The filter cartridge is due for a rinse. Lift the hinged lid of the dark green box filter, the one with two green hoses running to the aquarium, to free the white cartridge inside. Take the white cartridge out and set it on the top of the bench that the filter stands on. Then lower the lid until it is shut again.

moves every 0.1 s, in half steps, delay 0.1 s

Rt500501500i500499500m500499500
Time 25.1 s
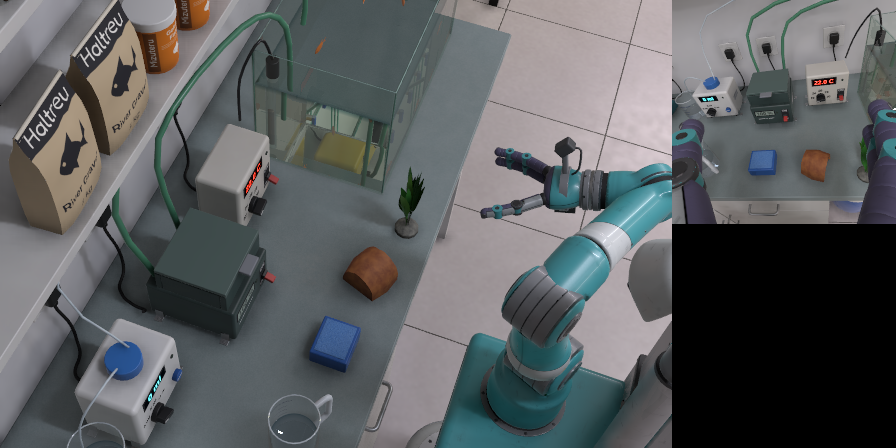C554 R575779471407526524528513595106t500437622i510562623m490562623e582765410

R488506503497500497500t500509500i500491500m500491500
R470514511493500494500t500512500i500488500m500488500
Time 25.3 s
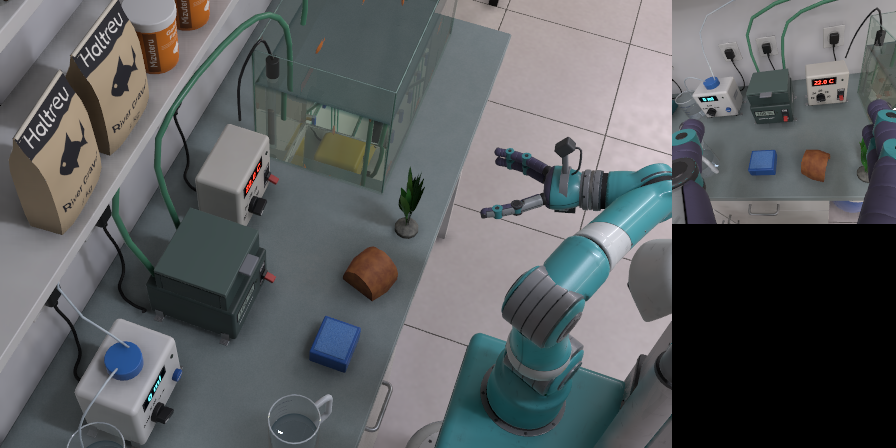C554 R575779471407526524528513595106t500437622i510561623m490561623e582765410

R445524519487502490500t500511499i500489499m500489499
R425532527482504488500t500508499i500490499m500490499
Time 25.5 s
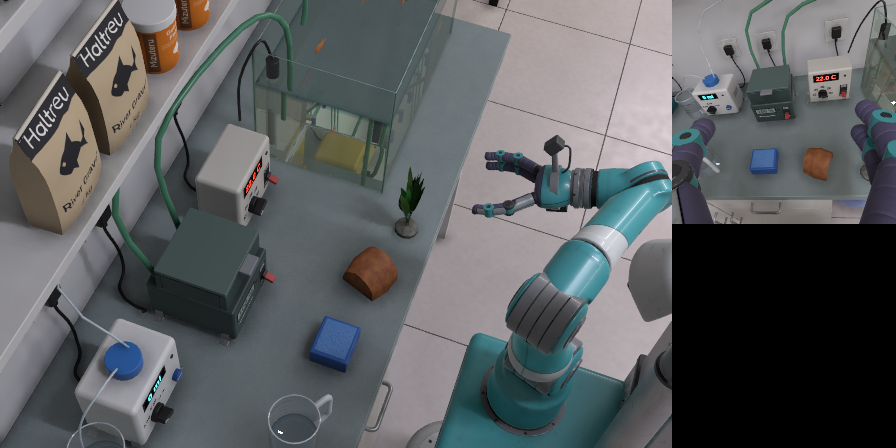C554 R570781472407530523528515595091t500446623i510552624m490552624e583765408

R413536530479506487500t500506500i500489500m500489500
R407540526477508486500t500506500i500495500m500495500
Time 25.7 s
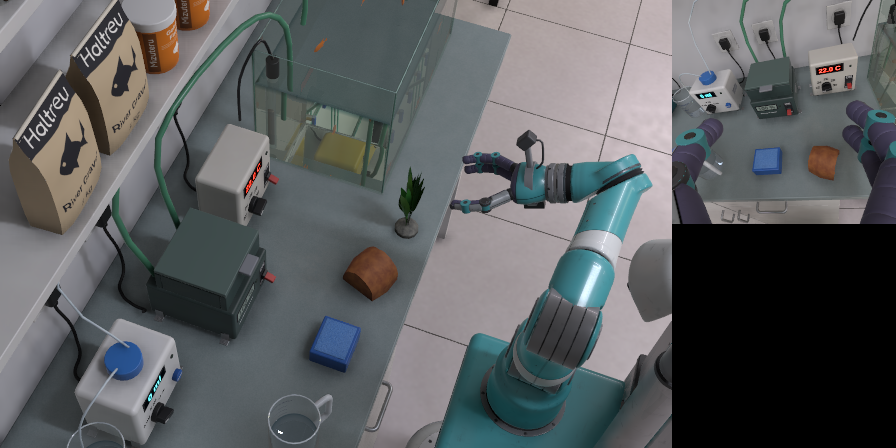C554 R562785475409536521530521593081t500451622i510546623m490546623e588766403

R405542521477510486500t500506500i500495500m500495500
R404544514479510487500t500507500i500496500m500496500
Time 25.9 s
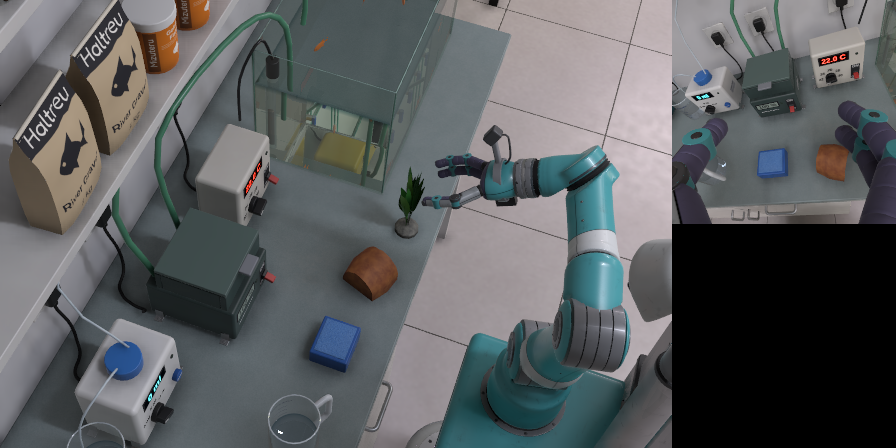C554 R552789478412543520533527590074t500454622i510542623m490542623e597766401

R406546509479510487500t500500501i500495500m500495500
R406548503479510487500t500513500i500485499m500485499
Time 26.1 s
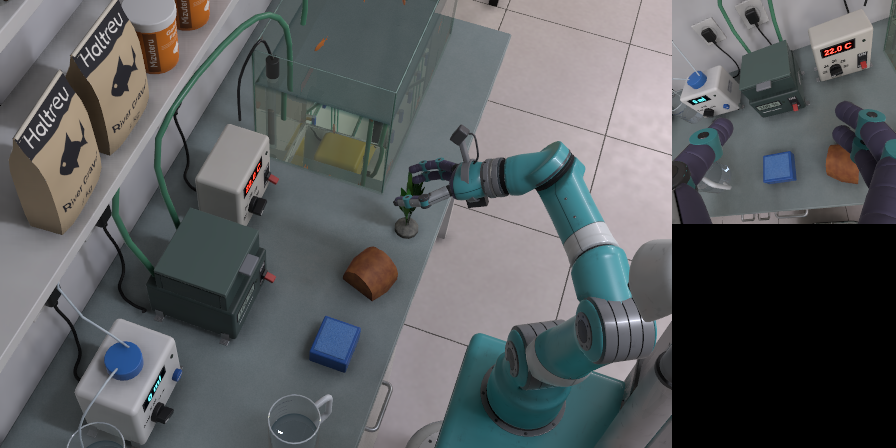C554 R542794479414548519538532587068t500458622i510540623m490540623e605765403

R407550496479510487500t500502500i500499500m500499500
R408550489479510487500t500508499i500496500m500496500
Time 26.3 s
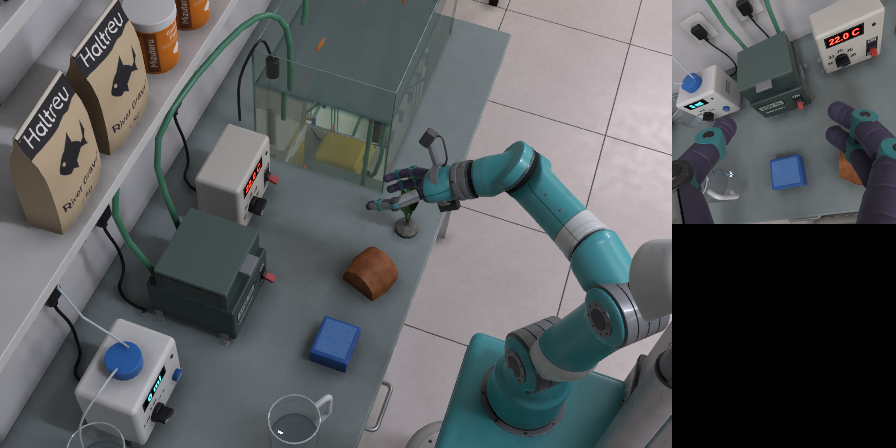C554 R532799479418554518542537583056t500463623i510533623m490533623e609763410

R409552484480510489500t500497499i500506500m500506500
R411554479483510490500
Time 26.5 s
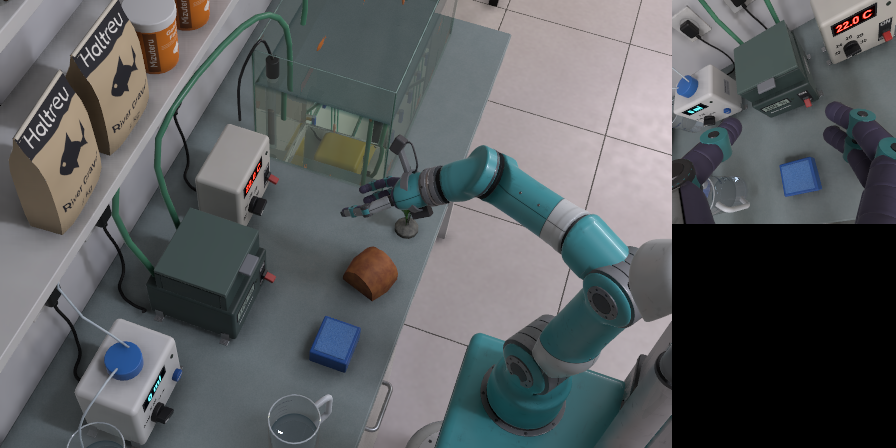C554 R523805478421559517547541578055t500464622i510534623m490534623e609762417

R412554472483512490500t500496500
R414554467483512490500
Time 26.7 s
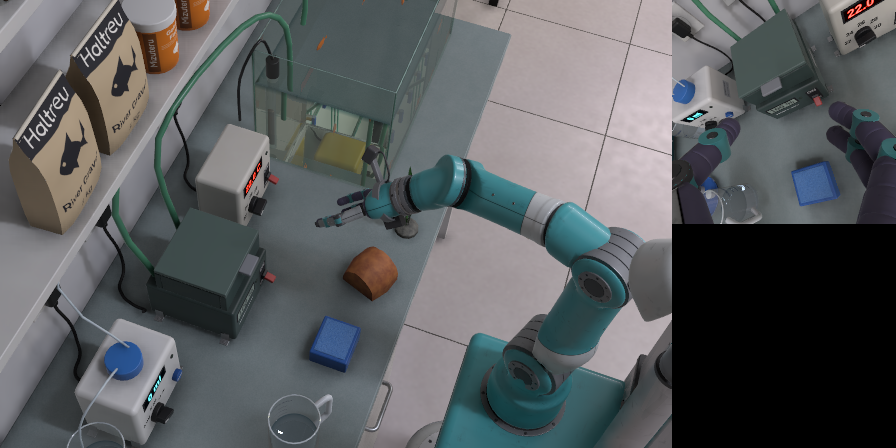C554 R513811476424563516552544574061t500462622i510537623m490537623e606760423

R416554461484510492500
R419554456484510494500
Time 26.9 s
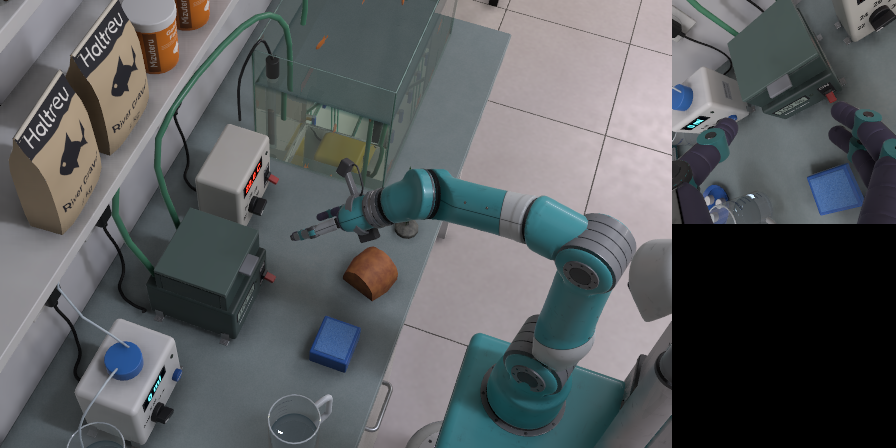C554 R504816472427566515557547568063t500461622i510538623m490538623e601760429

R431548460487510495500
R447536466490508496500
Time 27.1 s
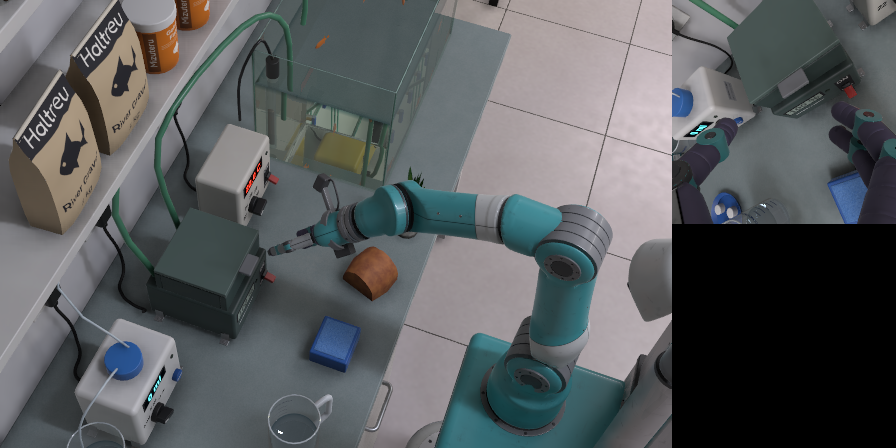C554 R496822468429569514560549563063t500460622i510538623m490538623e594760432

R467522479492504497500
R487510490
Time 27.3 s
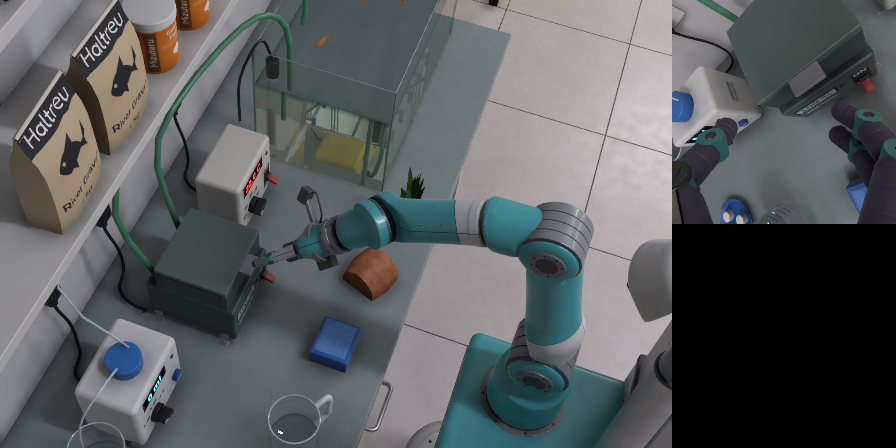C554 R491825465430571514563550560063t500460622i510538623m490538623e588761434

hold
hold
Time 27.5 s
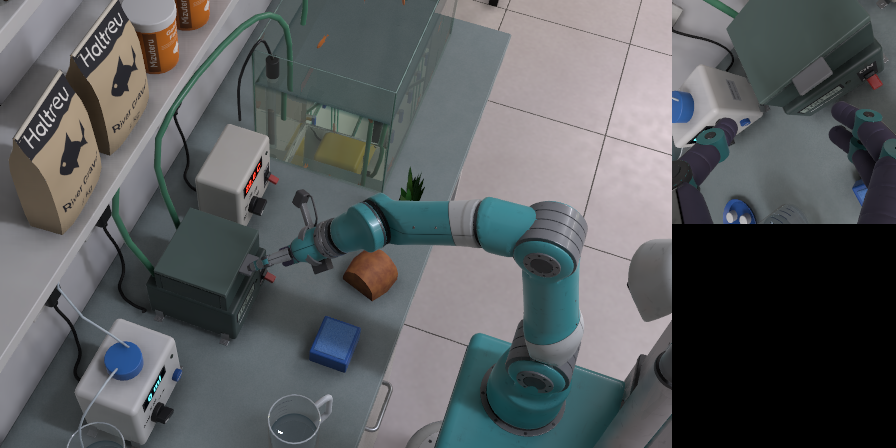C554 R490826464431571513563550559063t500460622i510538623m490538623e587761434

hold
R494510502496504500500
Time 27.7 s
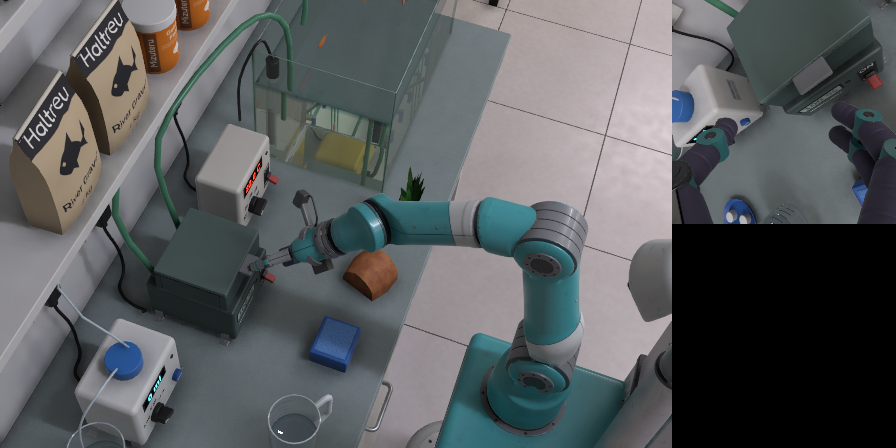C554 R490826464431571513563550559063t500460622i510538623m490538623e587761434

R486522504488510498500
R478536505481514497500
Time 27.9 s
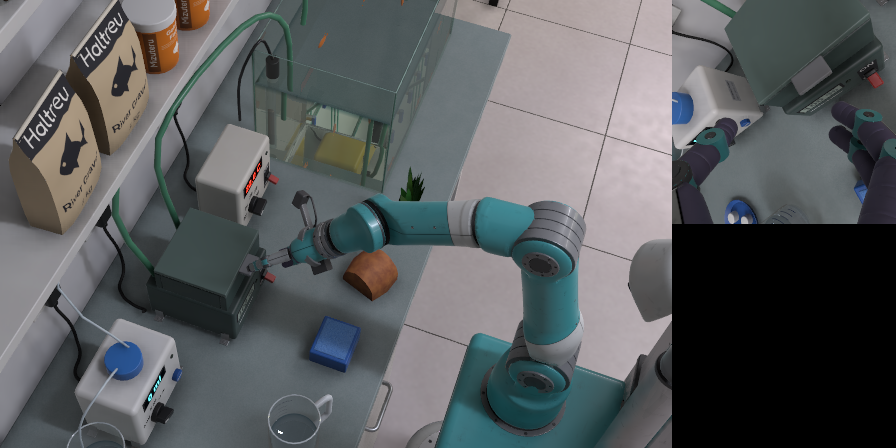C554 R490827464431571513564552557063t500460622i510538623m490538623e586762434

R474546506475518497500
R471548508472520496500
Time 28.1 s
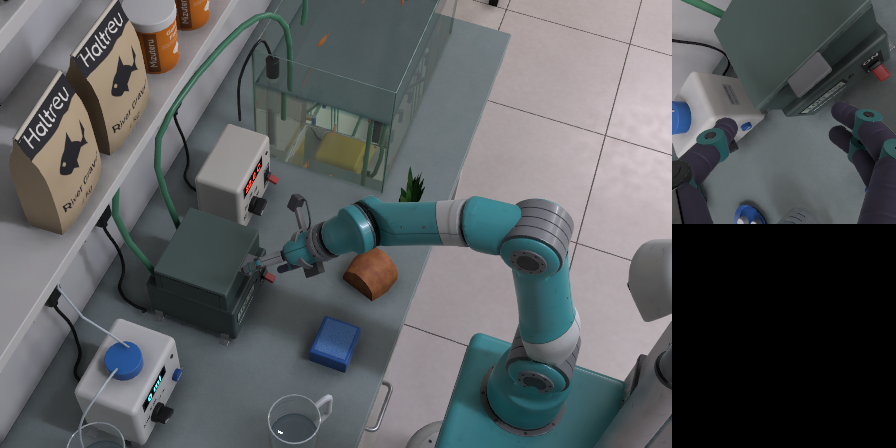C554 R487832464433573511568555549063t500460622i510538623m490538623e582762436

R466548508474520496500
R457542512480516498500
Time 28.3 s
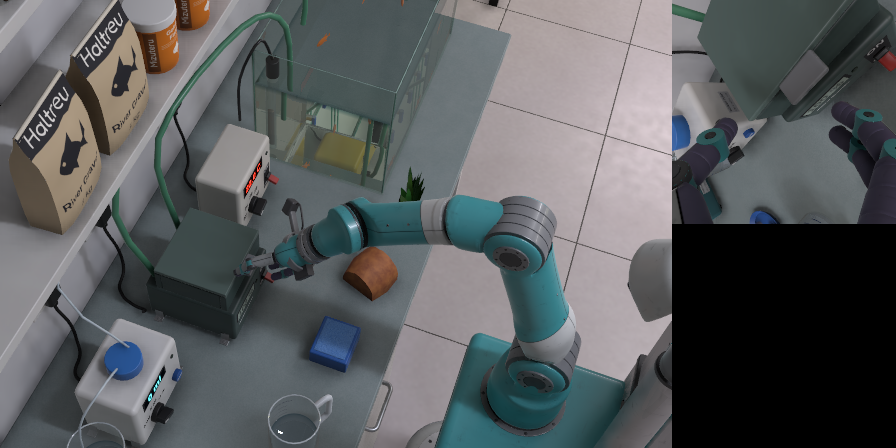C554 R484837465435575509572558538063t500460622i510538623m490538623e577764438

R450532515486512497500
R459516515493506499500
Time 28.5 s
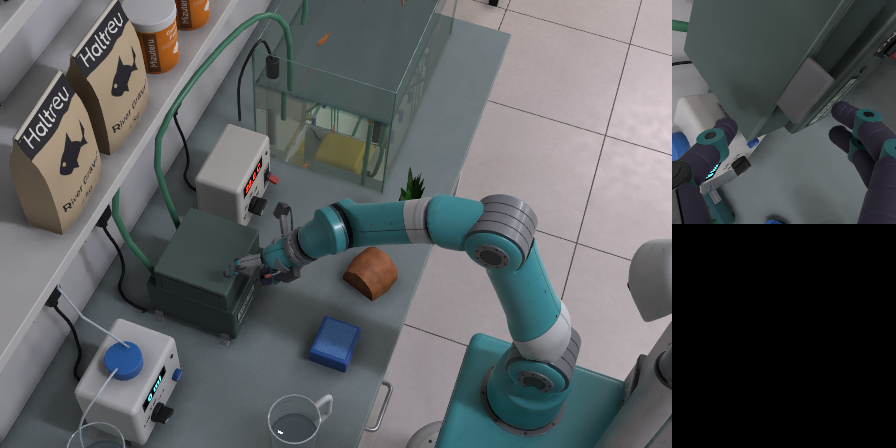C554 R479841467436576507574560529063t500460622i510538623m490538623e571767440

R473500509498502501500
R489484505
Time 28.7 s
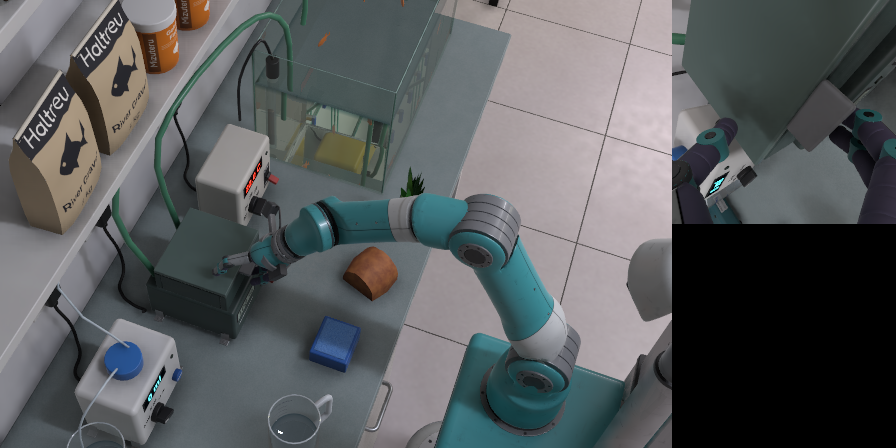C554 R475842468436577506575560527063t500460622i510538623m490538623e566769442

R496472502
R499456498503498501500
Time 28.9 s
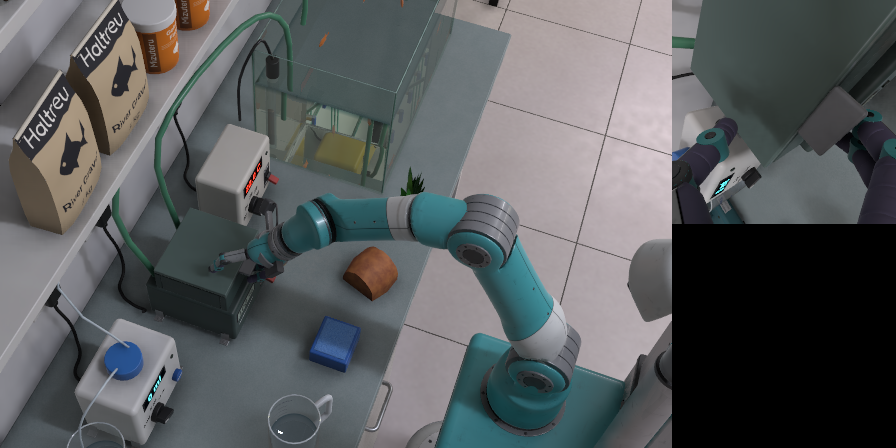C554 R474840468436577506575560527063t500460622i510538623m490538623e566770443

R497438499507496501500
R491422499512496502500
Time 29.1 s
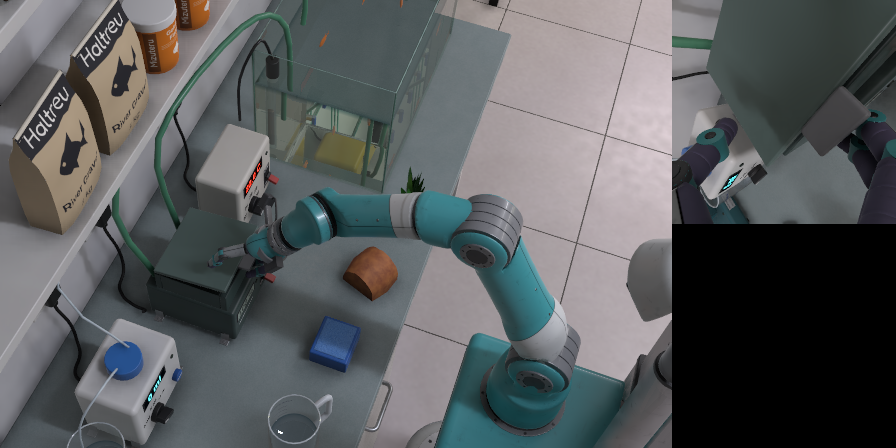C554 R474835468436576507575560528064t500460622i510540623m490538623e567769442

R477412503514494503500
R466412506519488503500
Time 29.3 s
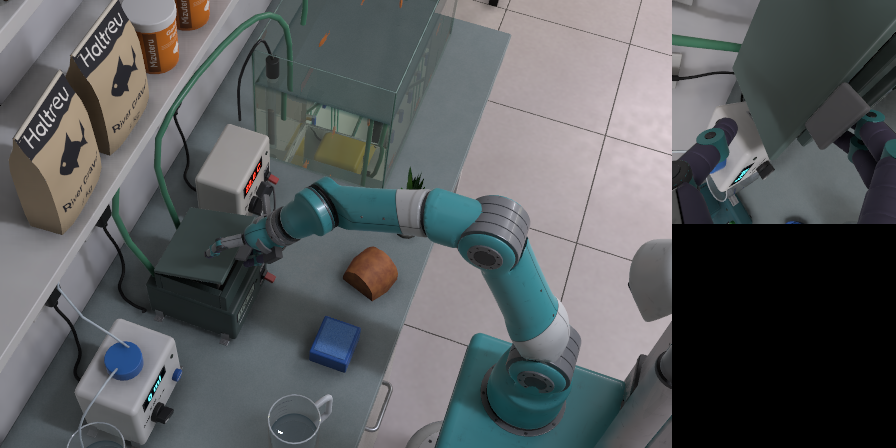C554 R472827468435575509574560532064t500460622i510540623m490538623e569768441

R456418508525480503500i500498500
R446432510529478503500i500498501
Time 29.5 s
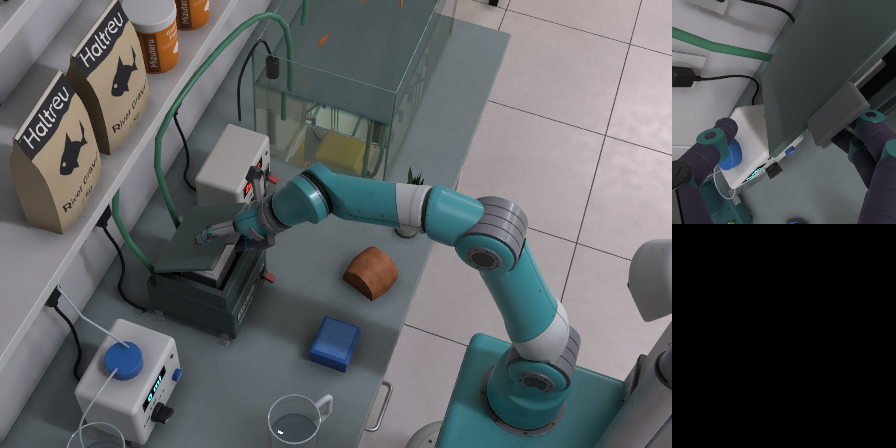C554 R469817469434574511571557540064t500460622i510540623m490538623e568768441

R440444512531478507500
R436458514532478508500i500497501
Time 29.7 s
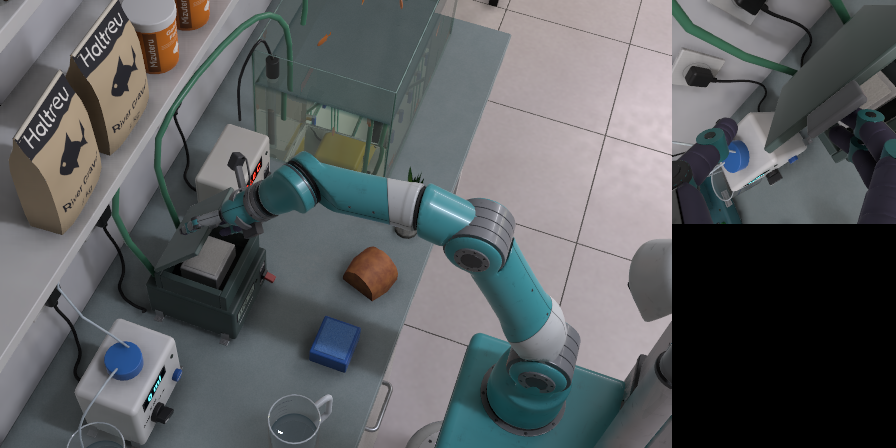C554 R462810470432572514567553552064t500460622i510540623m490538623e564770441

R433468515532480508500
R431482516531482507500i500498500
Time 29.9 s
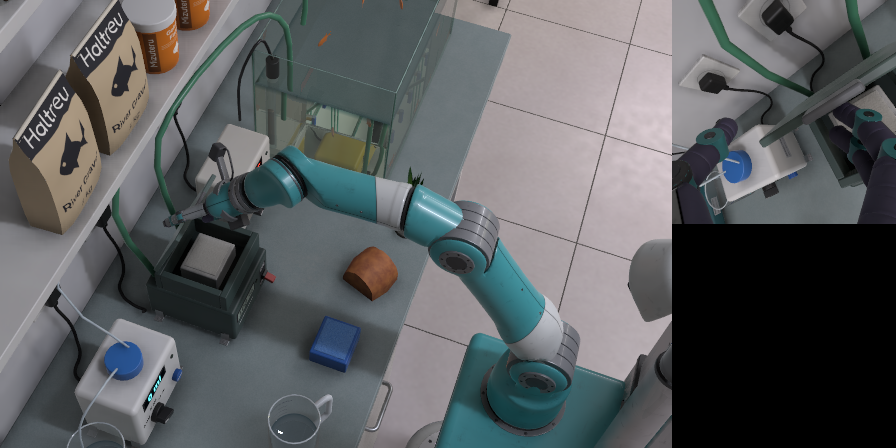C554 R456806472429569516561548563064t500460622i510539624m490538623e560773442

R433492517529482507500i500500499
R450496515522486506500
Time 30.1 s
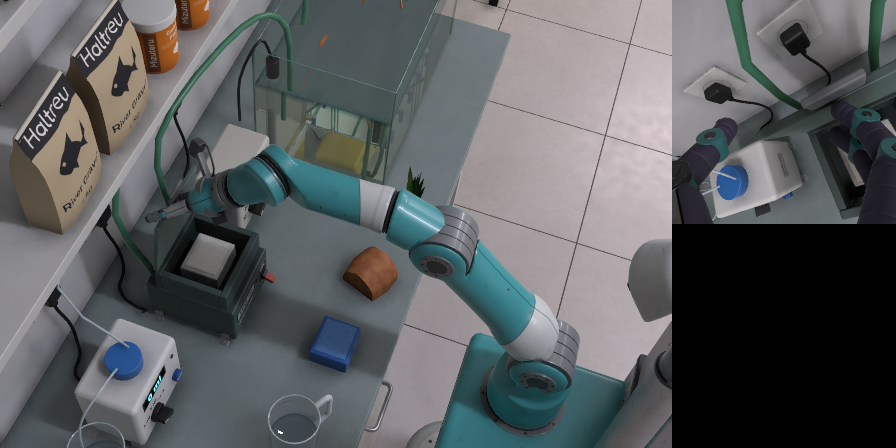C554 R448805474427565519556541572063t500460622i510538624m490538623e553778443

R467500509515492505500
R484500504i500501500
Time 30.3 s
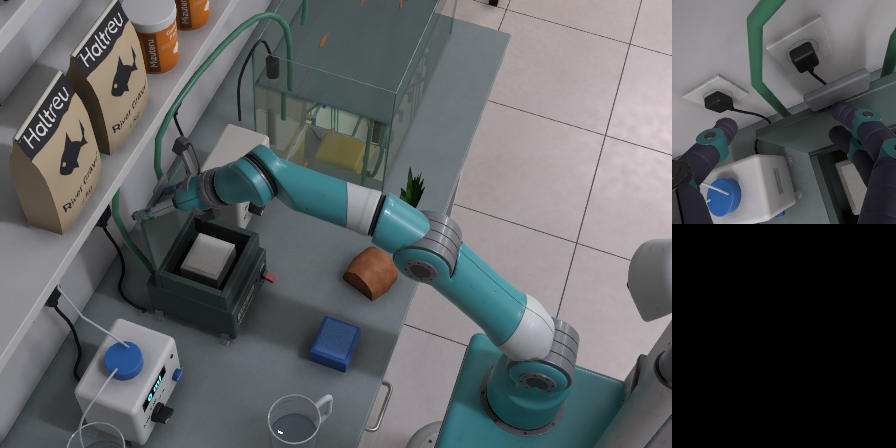C554 R444804475425563520552537577063t500460622i510538623m490538623e548783445

hold
hold
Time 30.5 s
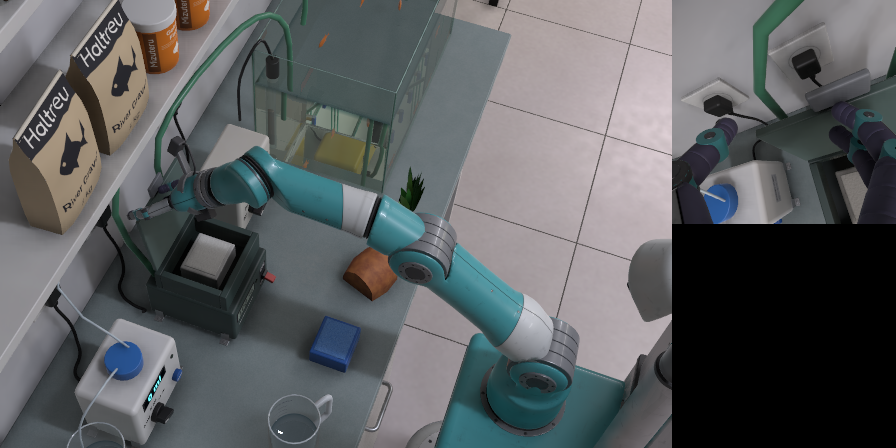C554 R442804475424562521551536579063t500460622i510538623m490538623e547785445

R500500500500500500500
hold
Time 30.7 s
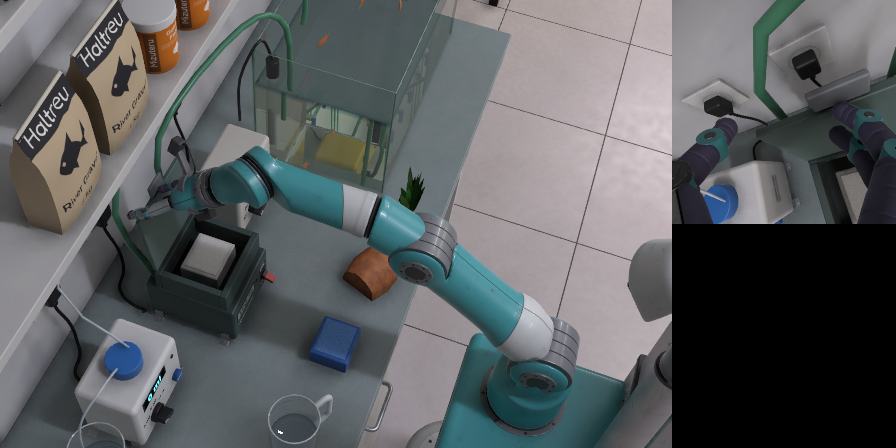C554 R442804475424562521551536578064t500460622i510539623m490538623e547785445

hold
R520500496504496494500t500496500i500504500m500505500
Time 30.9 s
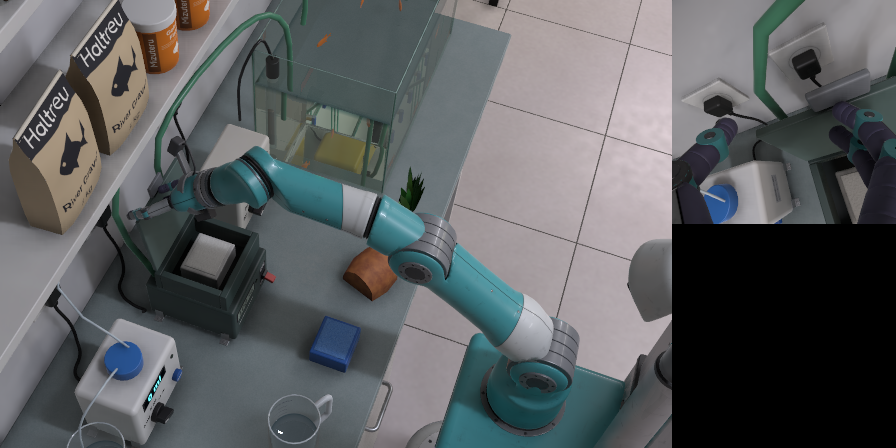C554 R442804475424562521551535579064t500460622i510539623m490538623e547785445

R542504491508492488500t500490500i500509500m500510500
R563516489512486482500t500491500i500509500
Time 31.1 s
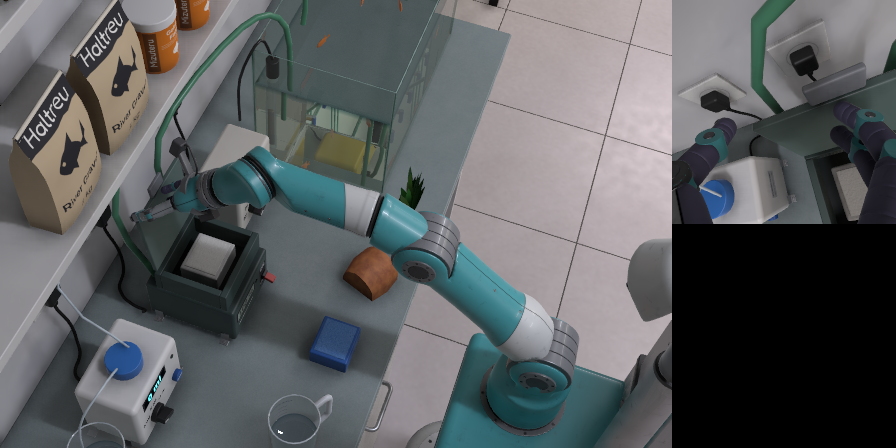C554 R445805475426563521550532580068t500458622i510541623m490541623e548784445

R570534490513482475500
R563558500514482472500
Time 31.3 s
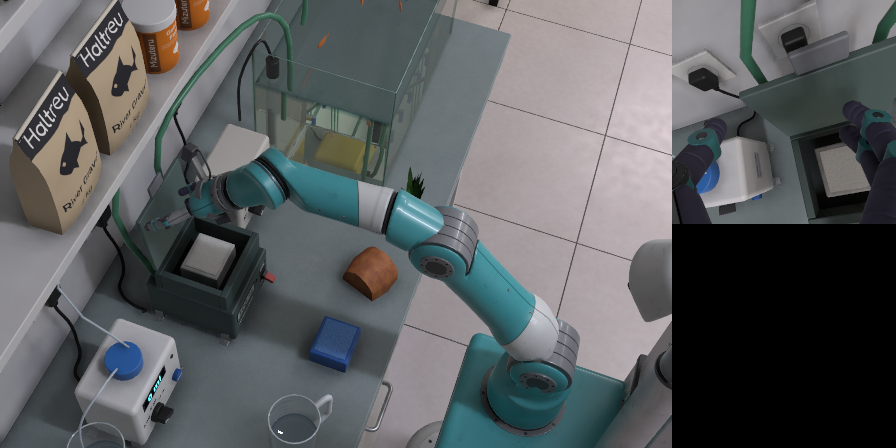C554 R452807474429567520547525584080t500452622i510547623m490547623e553778443

R550578510514482472500
R539590516513482475500
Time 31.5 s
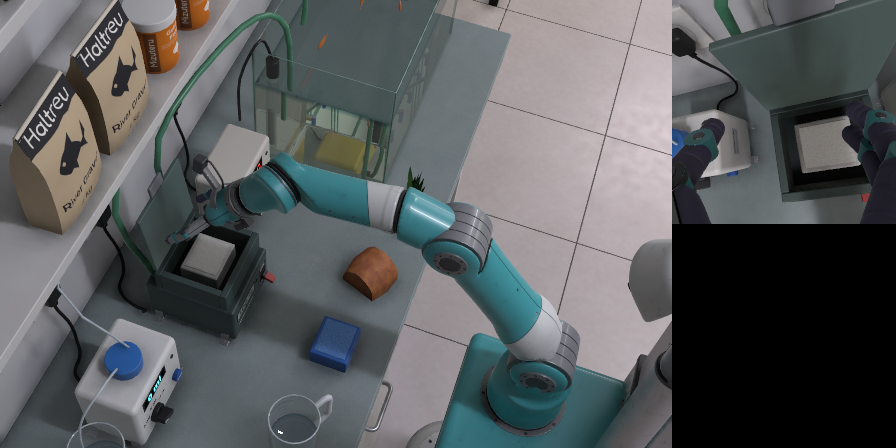C554 R458814474435573519544516588082t500451622i510548623m490548623e557775443

R536590518511484476500
R529574516511488480500
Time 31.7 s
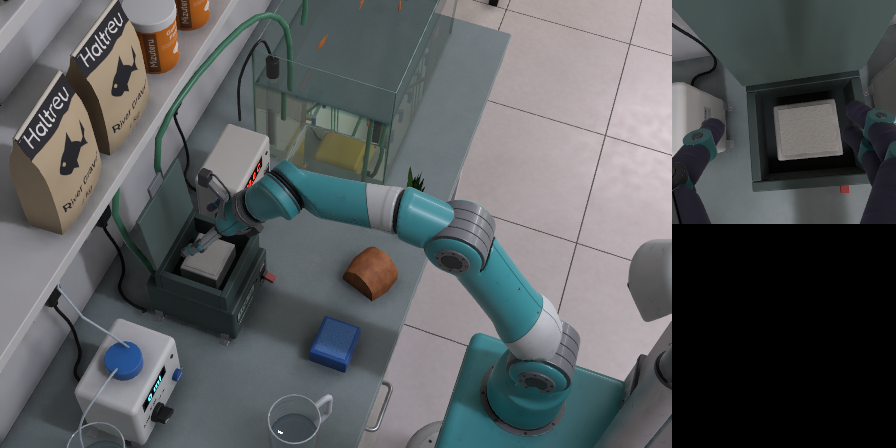C554 R462824475440578519539508592083t500451622i510548623m490548623e558774443

R520552511509490485500
R510528504
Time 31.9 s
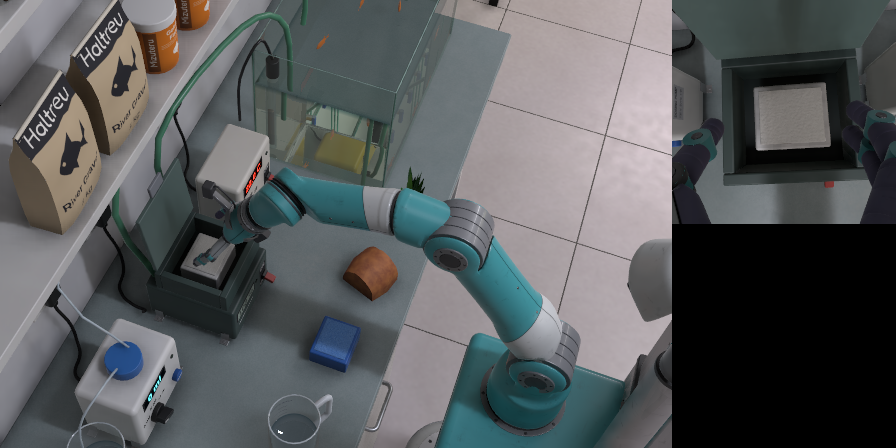C554 R465831477444581519535502594083t500451622i510548623m490548623e558775444

hold
R500500500
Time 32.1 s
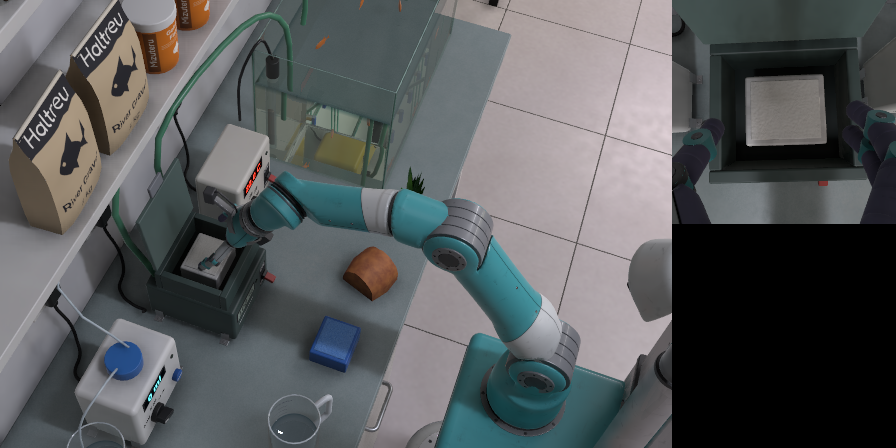C554 R466834477446582519534500594083t500451622i510548623m490548623e558775444

hold
R498502501
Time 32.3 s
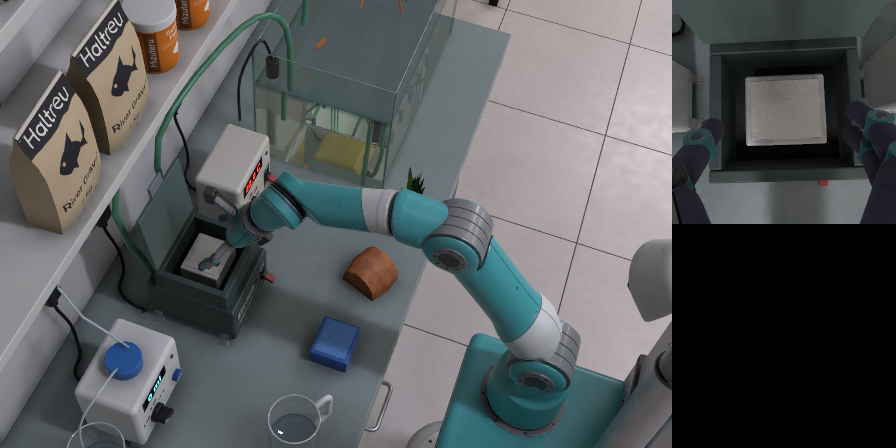C554 R466833477446582519534500594083t500451622i510548623m490548623e558775444

R494512502
R489524505
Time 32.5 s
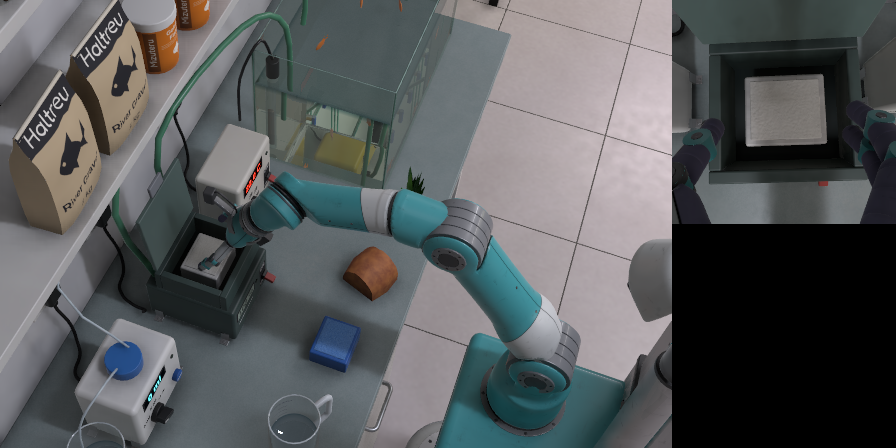C554 R466834478446582519534500594083t500451622i510548623m490548623e558775444

R483540507
R483548507
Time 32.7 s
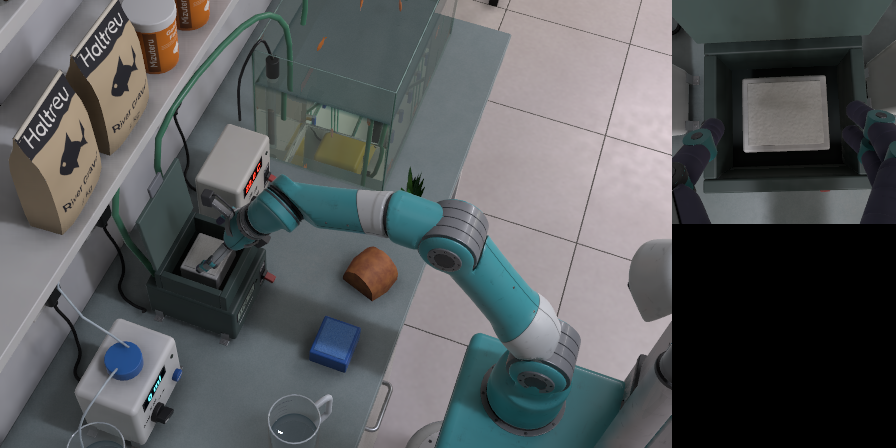C554 R465837478446582519534500594083t500451622i510548623m490548623e556776445

R489546505
R494538502
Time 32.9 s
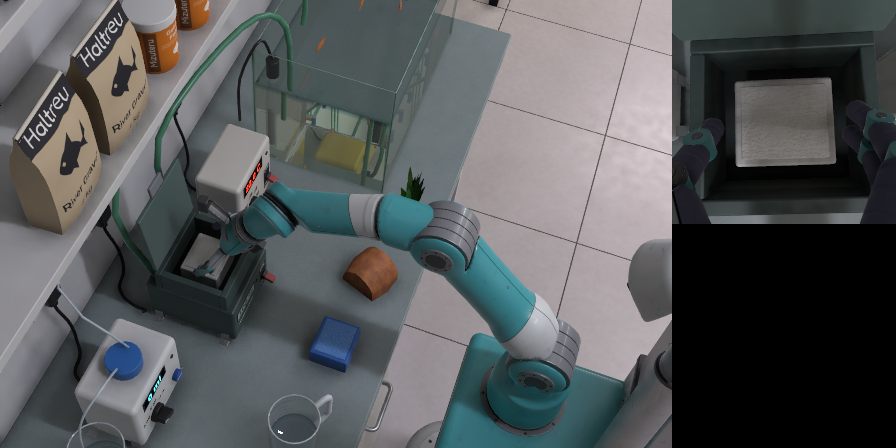C554 R463842479446582519534500594083t500451622i510548623m490548623e554779446

R497528499
R500520500
